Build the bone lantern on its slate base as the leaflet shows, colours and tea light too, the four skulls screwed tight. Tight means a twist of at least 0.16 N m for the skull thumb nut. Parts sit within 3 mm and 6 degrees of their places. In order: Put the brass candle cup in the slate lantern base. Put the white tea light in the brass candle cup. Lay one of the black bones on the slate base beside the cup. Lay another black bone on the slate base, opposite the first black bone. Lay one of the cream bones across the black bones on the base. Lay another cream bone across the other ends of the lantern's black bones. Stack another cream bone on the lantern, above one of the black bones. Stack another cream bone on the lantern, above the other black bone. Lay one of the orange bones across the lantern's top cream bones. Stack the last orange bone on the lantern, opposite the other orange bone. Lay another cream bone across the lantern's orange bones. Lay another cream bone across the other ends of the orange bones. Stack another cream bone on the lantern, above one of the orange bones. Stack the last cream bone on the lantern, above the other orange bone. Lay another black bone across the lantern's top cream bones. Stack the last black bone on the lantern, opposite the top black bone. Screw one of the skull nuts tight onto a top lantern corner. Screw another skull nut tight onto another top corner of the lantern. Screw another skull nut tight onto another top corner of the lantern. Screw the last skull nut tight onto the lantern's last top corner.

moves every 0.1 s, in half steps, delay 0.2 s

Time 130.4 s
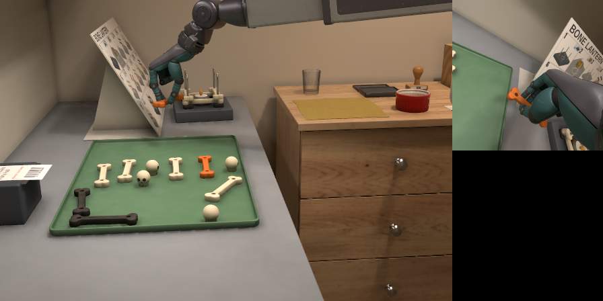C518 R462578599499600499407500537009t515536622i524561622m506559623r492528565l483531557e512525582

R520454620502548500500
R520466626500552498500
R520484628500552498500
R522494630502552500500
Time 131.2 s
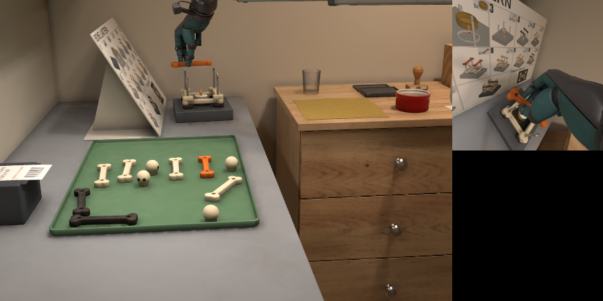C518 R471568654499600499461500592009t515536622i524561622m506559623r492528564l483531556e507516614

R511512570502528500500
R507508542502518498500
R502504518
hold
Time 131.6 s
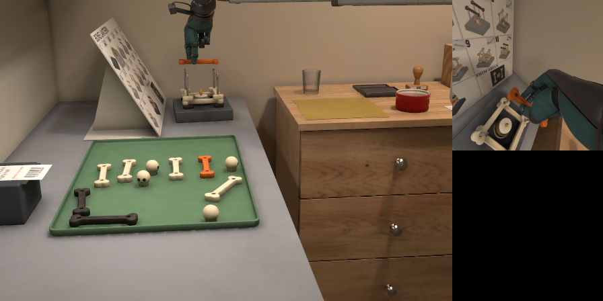C518 R473570667500600500478500598009t515536622i524561622m506559623r492528564l483531556e504518625

hold
R498500500500500500500
Ri499496499r500501498
hold
R498500498
hold
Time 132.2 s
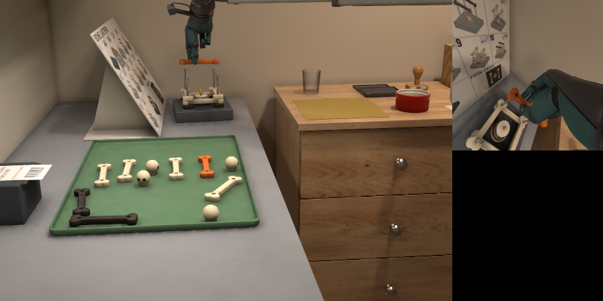C518 R473570667500600500478500598009t515536622i523561622m506559623r492529564l483531556e503518626

hold
hold
R502508502
R502518502
R502518502
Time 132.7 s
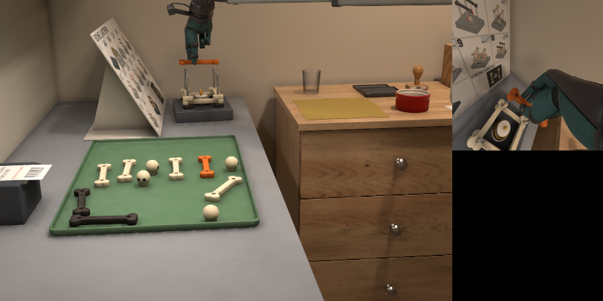C518 R473571667500600500478500598009t515536622i523561622m506559623r492529563l483531556e503518625

R500514502
R500512502
R500510500
R500506500
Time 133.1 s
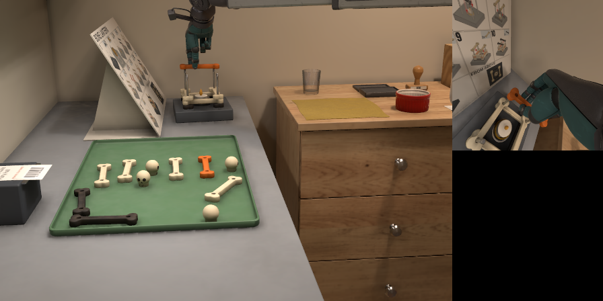C518 R473574667500600500478500598009t515536622i523561622m506559623r492529563l483531556e503521626

hold
hold
R500500500
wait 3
R502500500t499508497
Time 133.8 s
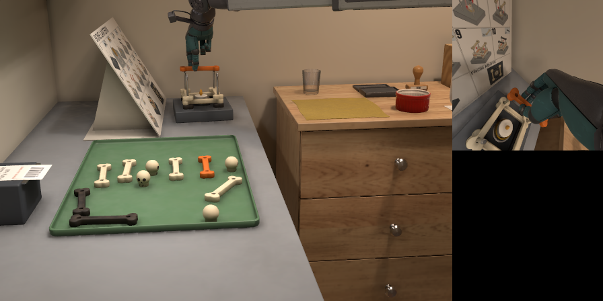C518 R473575667500600500478500598009t515536622i523561622m506559623r492529563l483531556e503522626

hold
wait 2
R500516502
R500532502
R500546500
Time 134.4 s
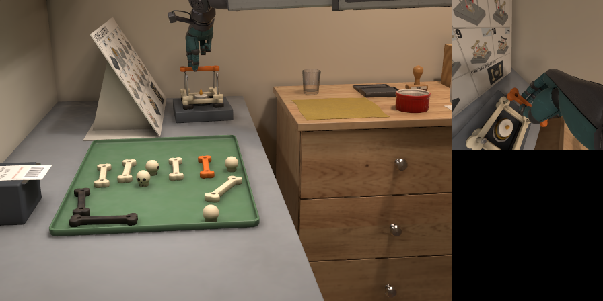C518 R473576667500600500478500598009t515536622i523561622m506559623r492529563l483531556e503523626

R502552500t499506498i500497499m500495498
R502548500t500502500i500499500m500498500r500500499
R500534502t500499500i500501500m500501500r500500499
R500520502r499500500
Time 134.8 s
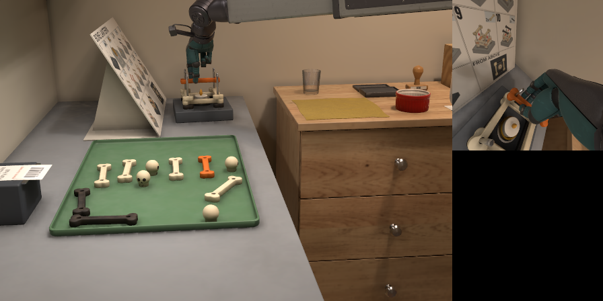C518 R474586667500600500478500598010t515535622i524561622m506559623r492529563l483531556e503532626

Ri500501500m500501500r499500500
Rt500499500i500502500m500501500r500500499
Rt500497500i500504500m500504500r500500501l500500501
Rt500495499
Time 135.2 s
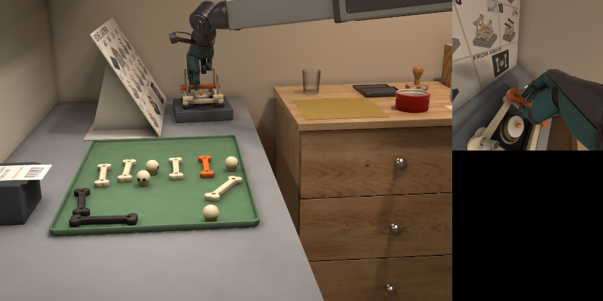C518 R474589667500600500478500598012t515534622i523562622m506560623r492529564l483531556e503534626

Rt500496500m500505500r500500503l500500503
R500496500i500502501r500499505l500500505
R500472500r499501510l500500506
R500446500500498500500i500500501l500501509
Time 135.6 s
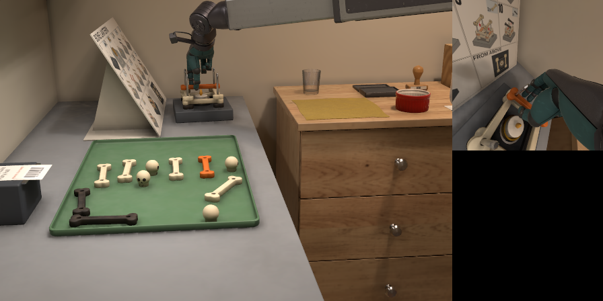C518 R474588667500600500478500598022t515529622i523566623m506566623r492528568l482531560e503534626

R500426496i500499500r499502507
R502420488500496500500t500501500m500499500r500502504l500501506
R503438466500490500500l500501502
R503464442500482500500r500501501l500501502
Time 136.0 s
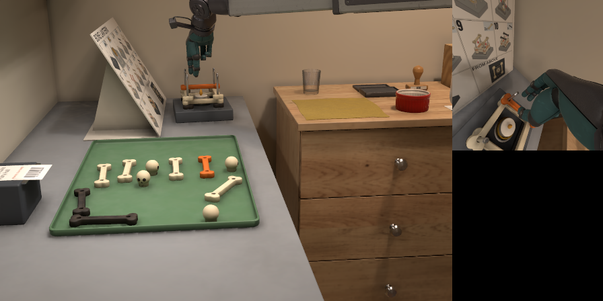C518 R474574666500600500477499597022t515529622i523566623m506566623r491530577l482532567e504522625

R504484412500472500500l500500502
R508494388500464500500
R510502374498460500500
R510508372498460500500l500500501
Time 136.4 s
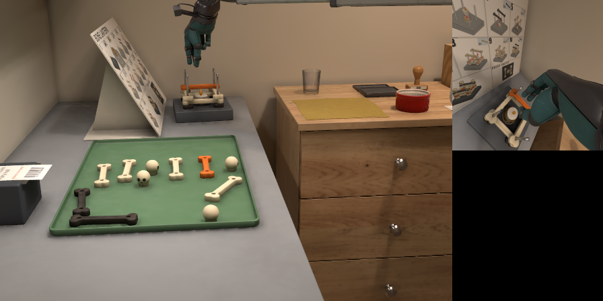C518 R475569648499600501459499591020t515530622i523566623m506565623r491532578l482532569e511517610

R510516370498458500500
R510526372500460500500
R508534374498460500500
R508538372498460500500
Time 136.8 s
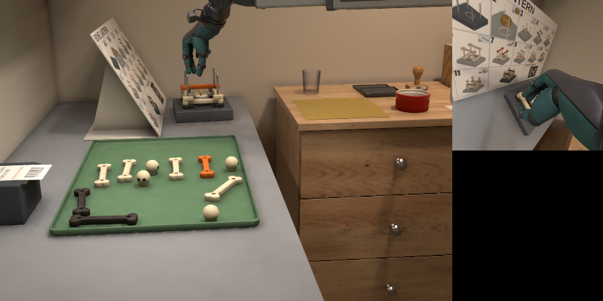C518 R477572621499600501434499575020t515530622i523566623m506565623r491532578l482532570e520520590

R508538374498458500500
R510538374498458500500
R508538374498460500500
R508538372498460500500
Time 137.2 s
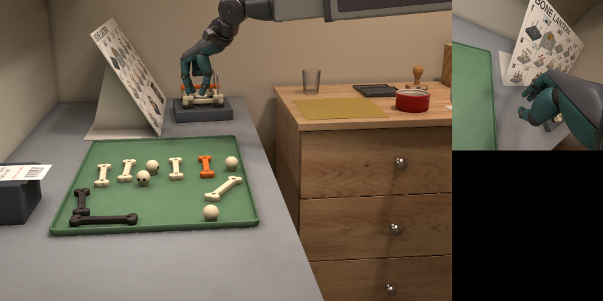C518 R479581591499600501413499549020t515530622i523566623m506565623r491532578l482532570e528526573

R508538374498460498500
R508538376498460498500
R508536374498460500500
R508536376496460500500
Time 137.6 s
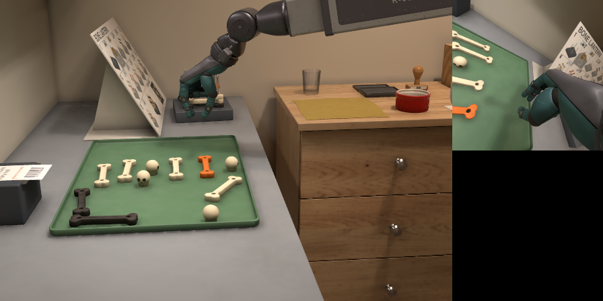C518 R481588563500600501402500522020t515530622i523566623m506565623r491532578l482532570e532532556

R508534386496464500500
R506532396498466500500
R505524420498474500500
R503518446498482498500
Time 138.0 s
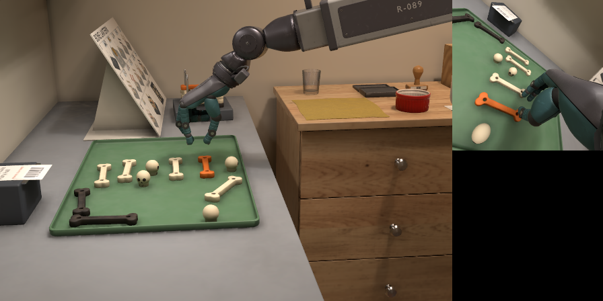C518 R483594542499600501400499499020t515530622i523566623m506565623r491532578l482532570e535537542

R500510472498490498500
hold
hold
hold
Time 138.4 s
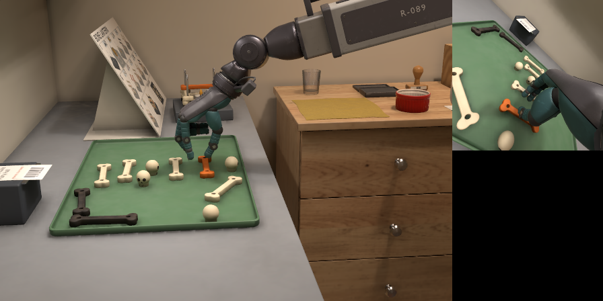C518 R483596534500600500400500491020t515530622i523566623m506565623r491532578l482532570e534539538

R500500502
R502502502
R512506508498498502500
R522512514
R520520510
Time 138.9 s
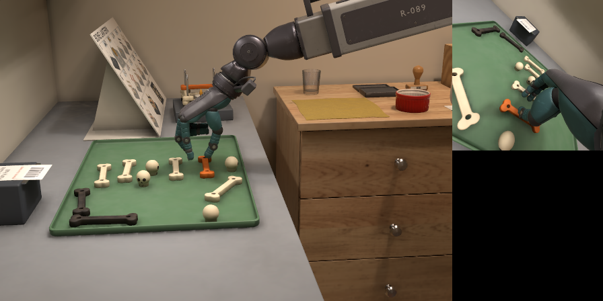C518 R484597535500600500400500490020t515530622i523566623m506565623r491532578l482532570e535539539

R508526506
R500528504
R500528502
R500516502
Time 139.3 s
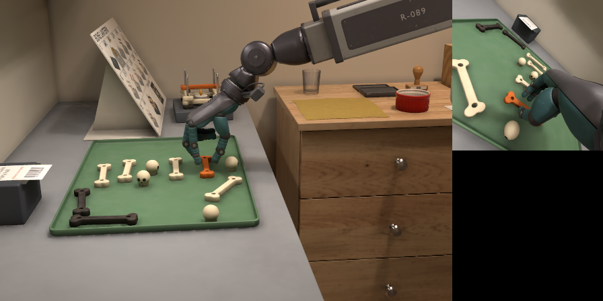C518 R487601536499600499401499490020t515530622i523566623m506565623r491532578l482532570e538543540

hold
hold
Rt500504500i500496500m500495500
Rt500505500i500495500m500494500
Rt500505500i500495500m500494500
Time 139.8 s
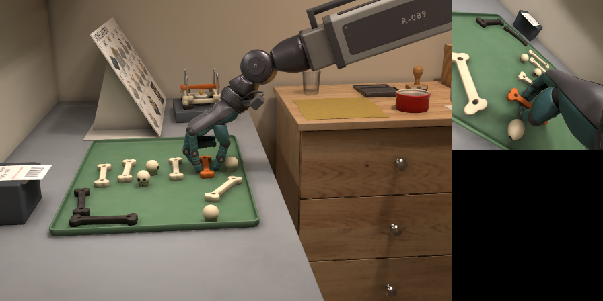C518 R487604536499600499401499490019t515530622i523565623m506564623r491532578l482532570e538545540

Rt500505499i500496499m500494499
Rt499500500i500495499m500498499
Ri500497499m500499499
Rt500503499i500502501m500497499
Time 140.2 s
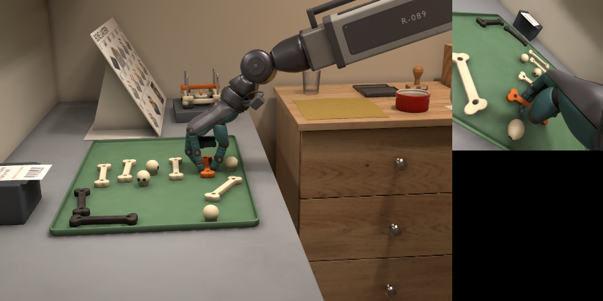C518 R487604536499600499401499490010t515534622i524560622m506559623r491532578l482532570e538545540

Rt501509497i500502500m500495498r500499497l501500499
Rt501513496i499499500m500493498r500499496l501499496
Rt501511496i499497499l502499496
Ri499496499m499493497r500499496l502499496
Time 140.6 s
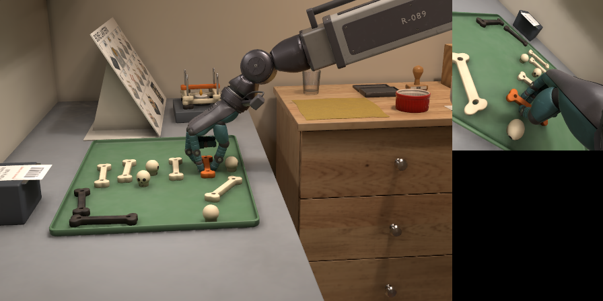C518 R487604536499600499401499490009t516535622i524561622m507559623r491531577l482532568e538545540

Rr500499496l502500496
Rt500509497r500499496l501499496
Rr500499496l501499496
Rr500499496l500499496
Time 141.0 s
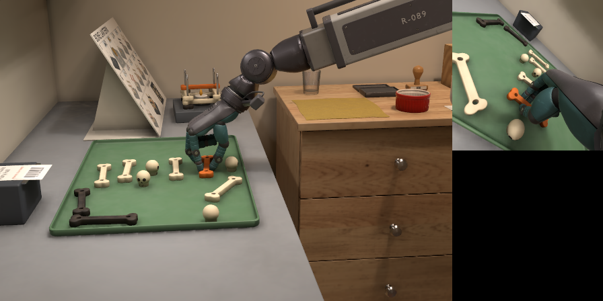C518 R487604536499600499401499490009t516535622i523561622m506558623r492530573l484531563e538545540

hold
Rr500499496
R498500504r500499496l500501499
hold
Rr500500496l500501499
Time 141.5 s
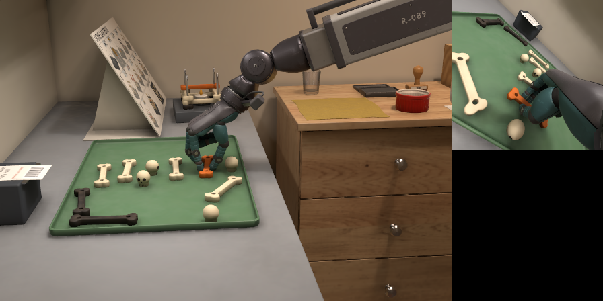C518 R487604536499600499401499490009t516535622i523561622m506558623r492528568l483530558e538545540

hold
hold
R500474502
R500448504
R498434516500504500500
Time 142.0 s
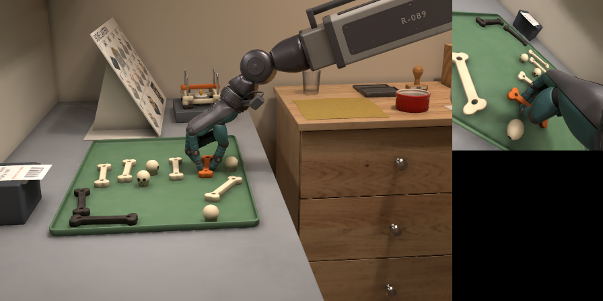C518 R487602536499600499401499490009t516535622i523561622m506558623r492528565l483531557e538543540

R497434534500512500500
R495446564500522500500
R492462590500532500500t499509497r500501497
R488470610500540500500
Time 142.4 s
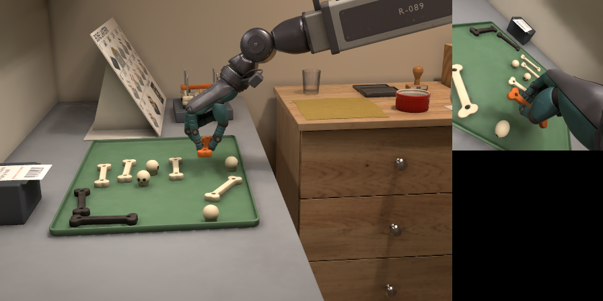C518 R486589543499600500400499498009t516535622i523561622m506558623r492528565l483531557e538533544

R488470624500546498500
R488470630500548500500
R488472630500548500500
R486470628502548500500
